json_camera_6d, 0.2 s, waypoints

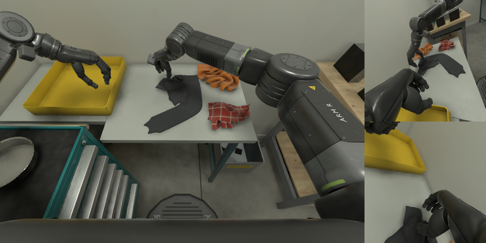R -78 -209 672, 3 49 87, -66 -65 39, 40, tips 15 19 124, 21 74 125, 4 74 125, -12 75 122, -28 77 109. L -287 -137 544, 16 64 75, -87 46 -21, 24, tips 15 -27 125, 21 -66 126, 4 -67 126, -12 -67 121, -27 -69 109. Base. Head 0 55. Camera 528, 0 -56 -83
{"right": {"position": [-0.078, -0.209, 0.672], "rotation": [-0.753, 0.586, -0.298, -0.657, -0.647, 0.387], "gripper": 0.040, "thumb": [0.015, 0.019, 0.124], "index": [0.021, 0.074, 0.125], "middle": [0.004, 0.074, 0.125], "ring": [-0.012, 0.075, 0.122], "little": [-0.028, 0.077, 0.109]}, "left": {"position": [-0.287, -0.137, 0.544], "rotation": [0.476, 0.621, -0.623, -0.865, 0.457, -0.207], "gripper": 0.024, "thumb": [0.015, -0.027, 0.125], "index": [0.021, -0.066, 0.126], "middle": [0.004, -0.067, 0.126], "ring": [-0.012, -0.067, 0.121], "little": [-0.027, -0.069, 0.109]}, "base": [0.000, 0.000, 0.000], "head": [0.000, 0.959]}

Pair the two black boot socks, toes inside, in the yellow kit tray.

{"right": {"position": [-0.080, -0.207, 0.683], "rotation": [-0.621, 0.702, -0.349, -0.783, -0.535, 0.317], "gripper": 0.040, "thumb": [0.015, 0.020, 0.125], "index": [0.021, 0.074, 0.126], "middle": [0.004, 0.075, 0.125], "ring": [-0.012, 0.075, 0.122], "little": [-0.027, 0.077, 0.109]}, "left": {"position": [-0.287, -0.137, 0.544], "rotation": [0.476, 0.621, -0.623, -0.865, 0.457, -0.207], "gripper": 0.024, "thumb": [0.015, -0.028, 0.125], "index": [0.021, -0.065, 0.125], "middle": [0.004, -0.066, 0.125], "ring": [-0.012, -0.066, 0.121], "little": [-0.027, -0.069, 0.109]}, "base": [0.000, 0.000, 0.000], "head": [0.000, 0.959]}
